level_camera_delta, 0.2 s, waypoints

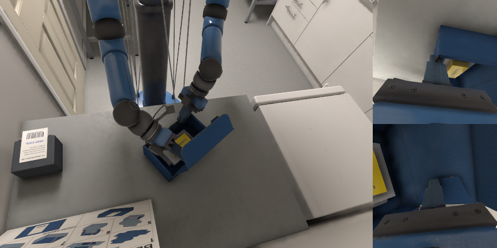R 74 614 252, 80 48 -35, 35 -86 -38, 0. L 66 688 442, -33 88 -33, 69 -1 -73, 3. Base. Camera 756, 10 85 52, 99 -12 0

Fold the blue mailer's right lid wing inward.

R504498495499500499500 L499500501500501500497 B500500500
